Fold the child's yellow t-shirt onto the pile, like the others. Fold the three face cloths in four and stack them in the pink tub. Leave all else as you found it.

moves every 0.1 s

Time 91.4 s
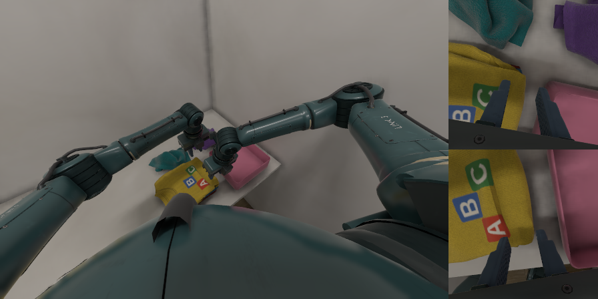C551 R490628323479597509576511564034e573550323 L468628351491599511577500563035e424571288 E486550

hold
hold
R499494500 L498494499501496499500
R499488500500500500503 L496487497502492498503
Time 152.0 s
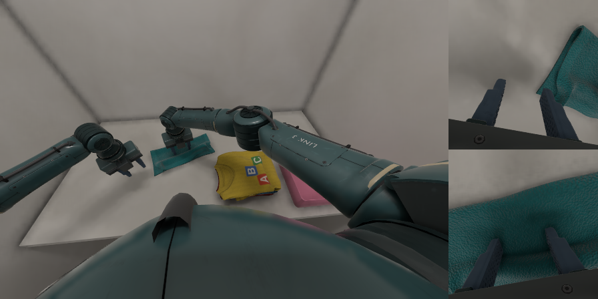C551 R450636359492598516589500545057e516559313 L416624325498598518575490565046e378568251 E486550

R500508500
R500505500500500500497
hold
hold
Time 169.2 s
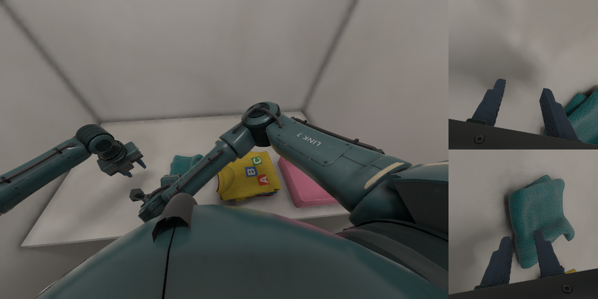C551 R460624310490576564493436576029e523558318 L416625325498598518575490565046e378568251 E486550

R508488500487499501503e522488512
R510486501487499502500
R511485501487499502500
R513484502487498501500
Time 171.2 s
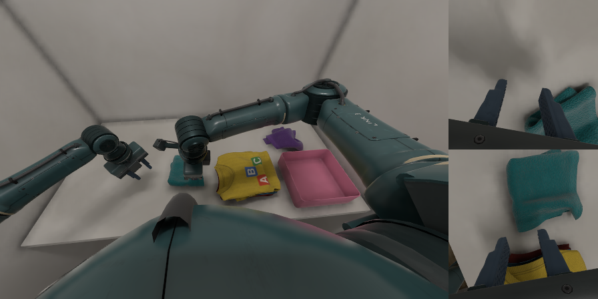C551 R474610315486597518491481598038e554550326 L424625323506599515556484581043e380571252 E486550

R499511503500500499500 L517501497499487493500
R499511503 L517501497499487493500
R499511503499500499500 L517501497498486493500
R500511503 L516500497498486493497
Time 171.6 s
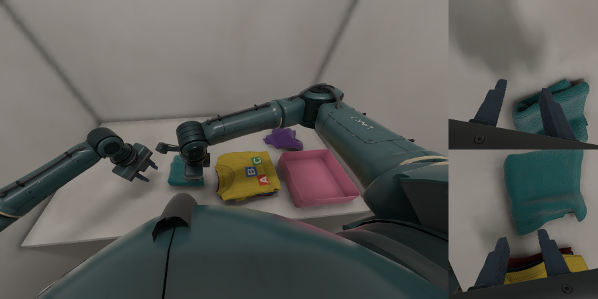C551 R474615316487598518491481598038e554553325 L431626322513598515537481591043e382574252 E486550

R500511503 L516501496498486493500
R499511503500500499500 L516501496499486493500
R499511503 L517501497499487493500
R499511503e498500500 L517501497499487492500
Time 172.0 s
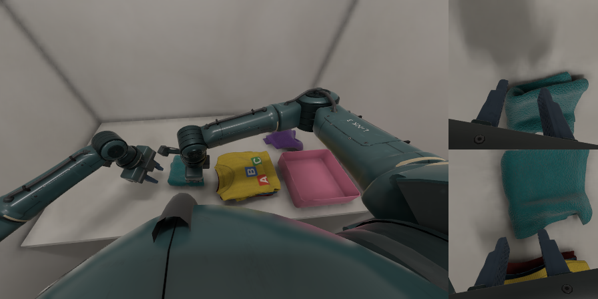C551 R474619317488598517491482598038e553555325 L437626320519597516519480596040e383577251 E486550

R500511503499500499500e498501500 L516501497499487492500
R499510503 L516501497498487493500
R499511502 L516500497498486493500
R500510503500500499500 L516500497499487493500
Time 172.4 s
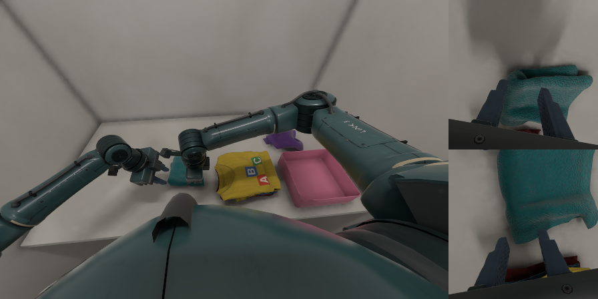C551 R473624319489598516490483598038e552556325 L445626319527594519494482598040e385581249 E486550

R500506502 L509500498499492496500
hold
L500500501
hold
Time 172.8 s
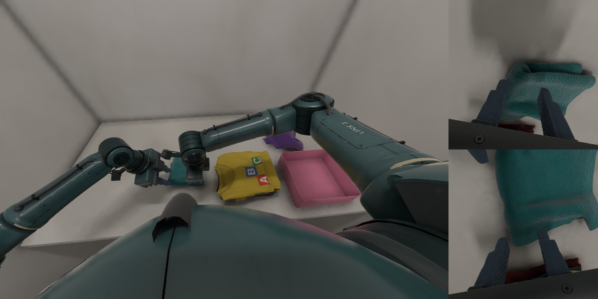C551 R473626319490598516490483598038e551557324 L447626319529594520486483598040e385582249 E486550

R500501499 L500501500
R500506499 L502505500
R501511499 L504510499
R501513500 L504512499
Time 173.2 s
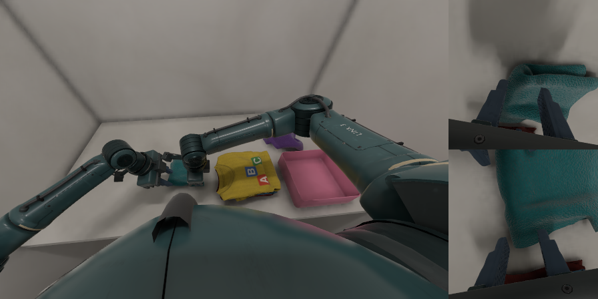C551 R474629319490598516490483598038e551558324 L448629319529594520487483598040e386583249 E486550

R501512500 L503512499
R500511500 L503511499
R500511500 L502510500
R500510500 L501509500
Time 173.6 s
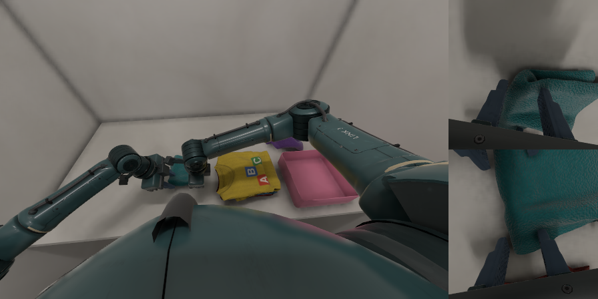C551 R474634319490598516490483598038e551561323 L449633318529594520487483598040e387584249 E486550

R500509500 L500509500
R500509500 L500509500
R500509500 L500508500
R500508500 L500508500
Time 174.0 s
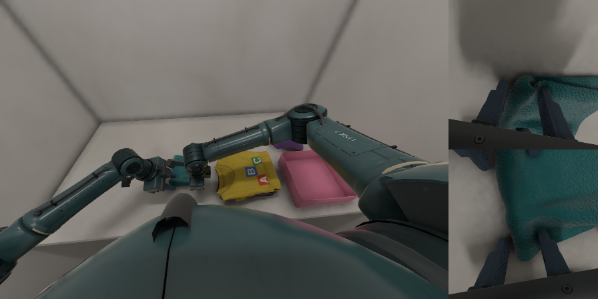C551 R474637319490598516490483598038e551563323 L449637319529594520486483598040e388586248 E486550

R500507500 L500507500
L500505500
hold
hold
R501503501499500500496 L500504500499500500495
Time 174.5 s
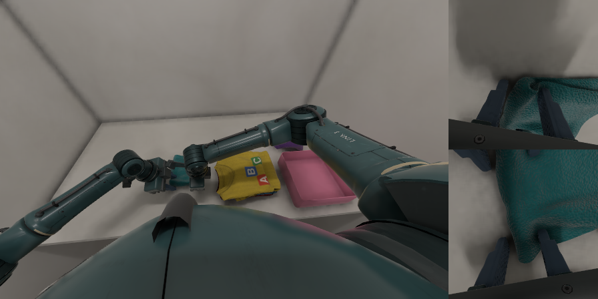C551 R473638319489598517490482598038e551564323 L449638319529594521487482598040e388586248 E486550

R500503502499500500491 L499504501499500500490
R500503503 L499503502
R500504502499500499495 L500504501499500500495
R500504503 L499504502
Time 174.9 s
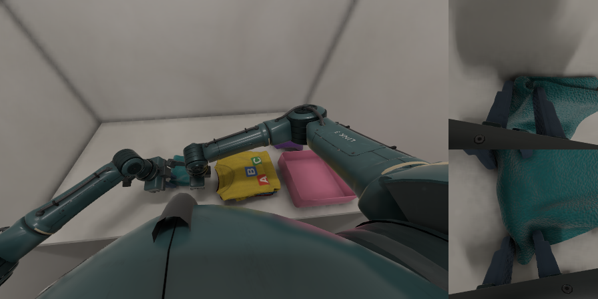C551 R473638320489598517490482598025e551564323 L449637320529593521487482597026e388586248 E486550

R501504502499500500495 L499504502499500500495
R500504503 L499504503
R500504502499500500495 L500505502498500500494
R500504503 L499505503
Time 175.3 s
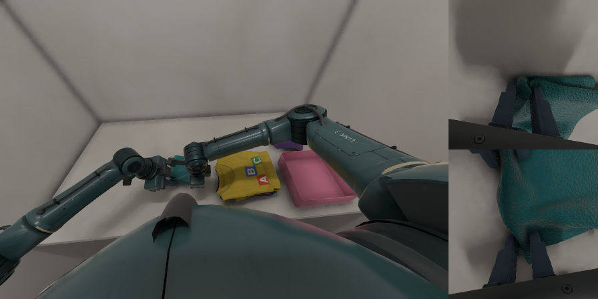C551 R473638321489598517491482598017e551563323 L449637321529593521487482597018e388586249 E486550

R501505502499500499492 L499506502499500500491
R501504503499500499492 L499506502499500500491
R501505503499500499494 L500506501499500501493
R500505503499500500494 L499506501499500501494
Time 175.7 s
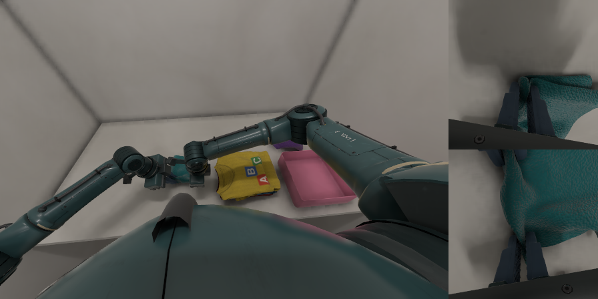C551 R473637322489598516490483598009e551563323 L449637322529593521487482597011e389586250 E486550

L499507501499500500494
R501505502 L499507501499500500494
L499507501499500500495
hold
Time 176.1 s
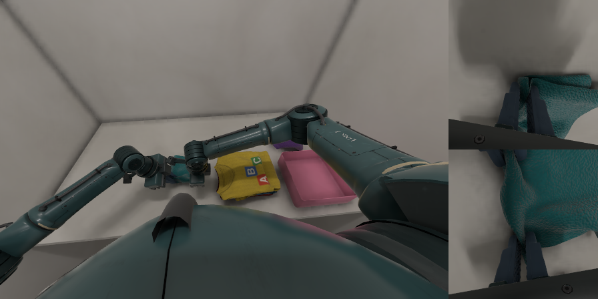C551 R473637322489598516490483598008e551563323 L449637322529593521487482598011e389586250 E486550

hold
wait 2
R501501503 L499503501
R501497504 L499499502
R500493505 L499495503
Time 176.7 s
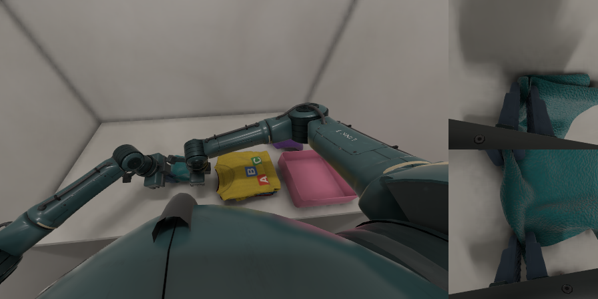C551 R473636323489598516490483598008e551563323 L449636322529593520487483598010e389585250 E486550

R500489505 L499492503
R500487504 L500489503
R500486503e500489503 L500486503
R500484503502500500500 L499484503501499501500
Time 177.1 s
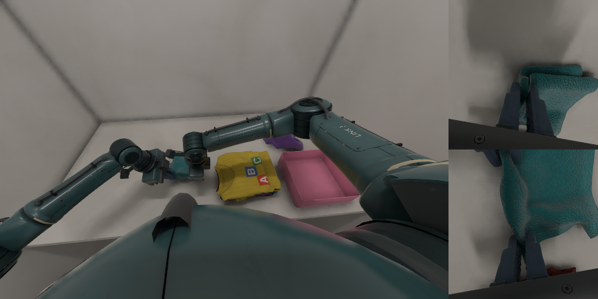C551 R473630324489598516490483598008e552560324 L449631323529594520487483598010e389584252 E486550

R500483503503501499500 L499484503503499500500
R500482504503501499500 L500483503503499500500
R500481504503500500500 L500482503503500500500
R500480504503500500500 L500481503503500501500
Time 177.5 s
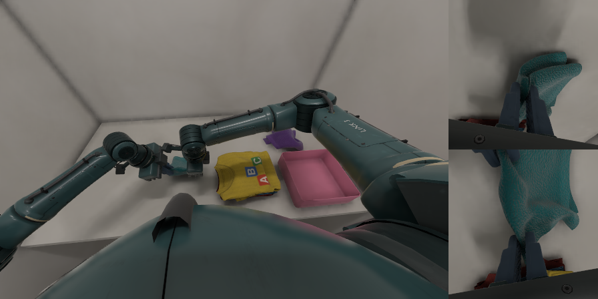C551 R473623326490597520491479597008e552555325 L449623325528593524486479597010e388582252 E486550

R500479504503500500500 L500480503504499501500
R501478503504500499500 L500478503504499500500
R501477504504500500500 L501477502503500500500
R501477504503500500500 L501476503503500500500
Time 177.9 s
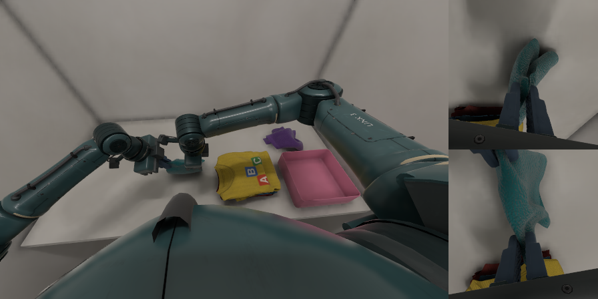C551 R473613327490596525491474596008e552550326 L449614326528592529486474596010e386580254 E486550

R501476504503501499500 L501475503504499500500
R501474503504501499500 L501475503504499500500
R501473503504500500500e502480502 L501473503503500501500
R502472504504500500500e501482501 L501472503503500501500
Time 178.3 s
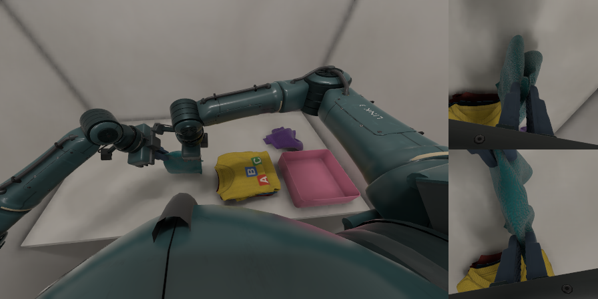C551 R474602329490595530491469595008e553544327 L449603327527590533485470594009e386576256 E486550

R502471504503500500500e502482501 L501471503504499500500
R501470503503500500500 L501470502504499500500
R501469504504500499500 L501469502503500500500
R501467504504500499500 L502466503503500500500
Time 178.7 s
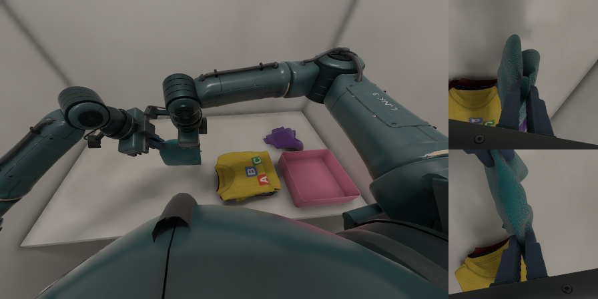C551 R474589331491593534491465593008e553536327 L450589328527589538485466593009e385572260 E486550

R502470503503500500500 L502469503503499501500
R502480502 L501480502
L500493501501500500500
hold
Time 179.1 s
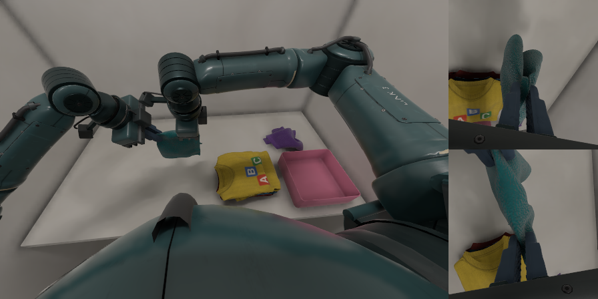C551 R475582331491593536491463593008e554532327 L450582329526588539484464592009e386568264 E486550

hold
hold
hold
hold
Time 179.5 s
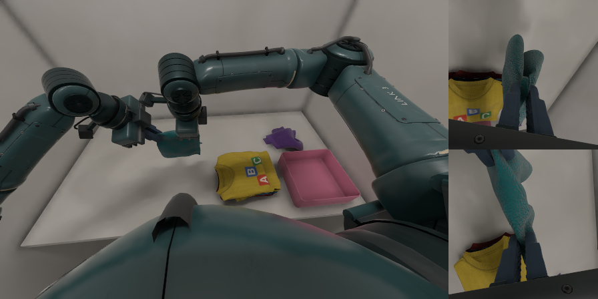C551 R475582331491593536491463593008e554532327 L450582329526588539484464592009e386568263 E486550

hold
hold
R500500500 B499500497
B498501489
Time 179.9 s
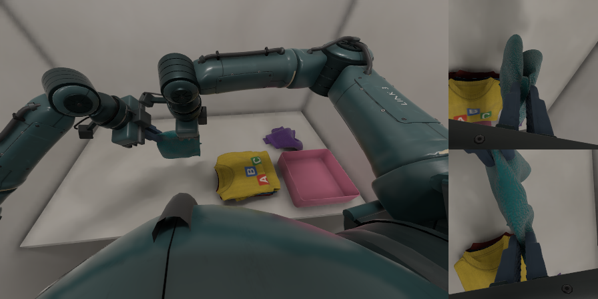C551 R475582331491593536491463593008e553532327 L450582329526588539484464592009e386568263 E486550

B496502478
B493503465
B491503454
L501499499 B489504444
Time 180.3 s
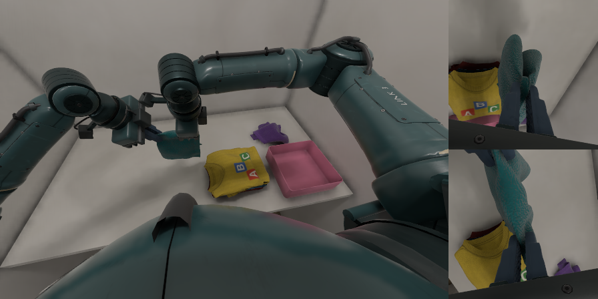C551 R475582331491593536491463593008e551532328 L450582329526588540484464592009e385569261 E486550

B488505436
B486506430
B485506424
B485506423
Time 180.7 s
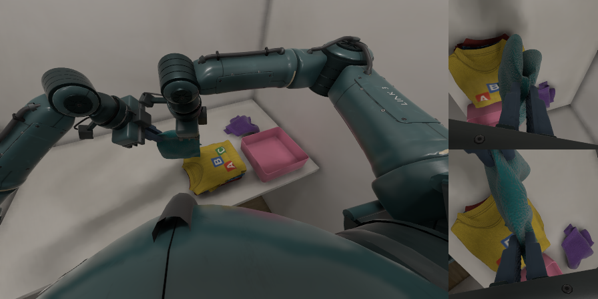C551 R475582331491593536491463592008e551532329 L450582329526588540484463592009e384569261 E486550

R500500500500501500500 B485507421
B485507421
B485506424
B486505430
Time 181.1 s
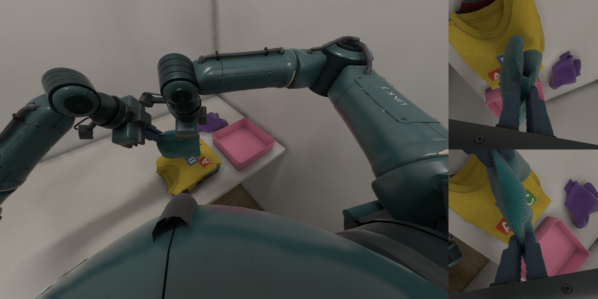C551 R475582331491593536491463593008e551532329 L450582329526588540484463592009e385568261 E486550

B488505435
B489505443
B491504454
B493503465
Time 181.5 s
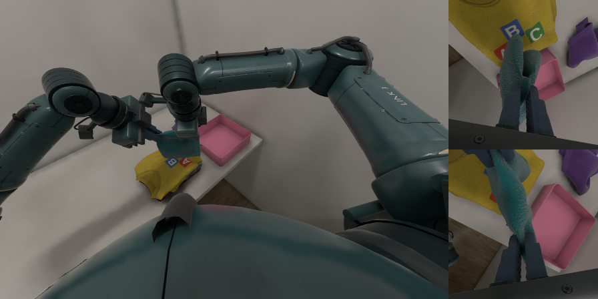C551 R475582331491593536491463592007e552532328 L450582329526588540484463592009e385569262 E486550

B496502477
B498500489
hold
hold
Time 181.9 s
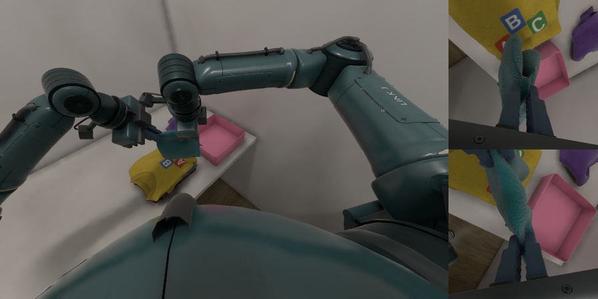C551 R475582331491593536491463593007e553532327 L450582329526588540484463592009e386569263 E486550

hold
hold
hold
hold
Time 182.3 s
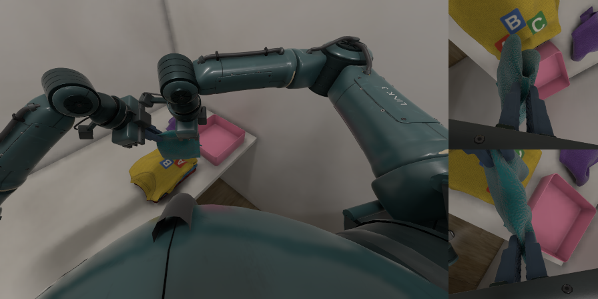C551 R475582331491593536491463593007e553532327 L450582329526588540484463592009e386569263 E486550

hold
hold
hold
hold
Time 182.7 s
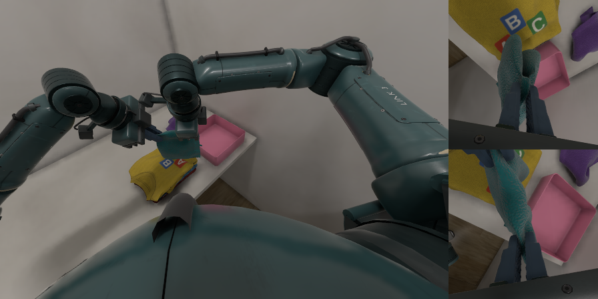C551 R475582331491593536491463593007e553532327 L450582329526588540484463592009e386569263 E486550

hold
hold
hold
hold
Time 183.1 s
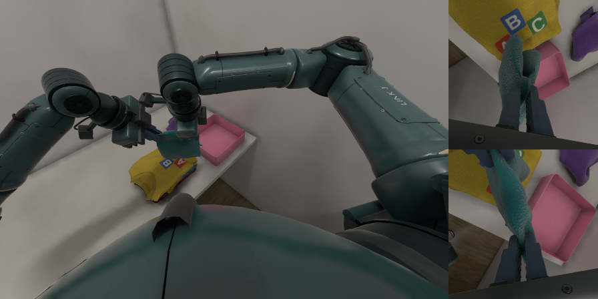C551 R475582331491593536491463593007e553532327 L450582329526588540484463592009e386569263 E486550

hold
hold
R502501505500499500500 L501500504500499500500
R503501511501497500500 L503500508501497501500
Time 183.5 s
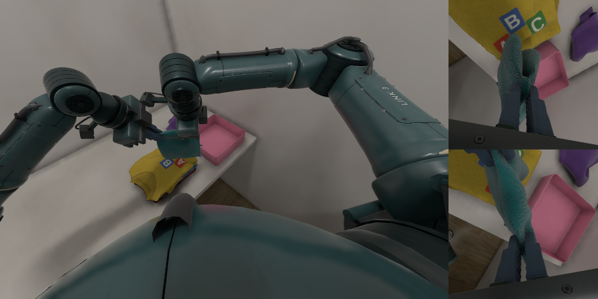C551 R475582333491593536490463592007e554532327 L451582330526588540482463591009e386569264 E486550

R505501517501495500500 L505500511501494501500
R505501521501493501500 L505501513501493501500
R506501524502492501500 L506501517502492501500
R507502526503492500500 L507501519502491501500
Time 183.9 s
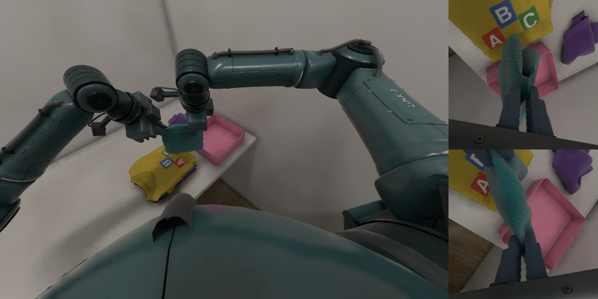C551 R477583340486592537481461590007e559533327 L453583335521588544475462589009e390569268 E486550

R507502530503491500500 L509501521502489501500
R507501532502489500500 L509501522502488501500
R507501533502488501500 L510501523503488501500
R507501534503488501500 L510501524503488501500
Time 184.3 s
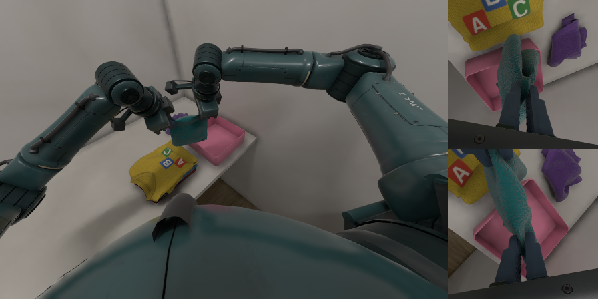C551 R480584355479591537467458584007e565535326 L457584346511586549460458582009e397568276 E486550

R508502535504488500500 L511501525503487501500
R508502535504488500500e507501499 L511502525502487501500
R507502535503488500500 L511502525502487501500
R506501534503488500500 L511501525503487501500
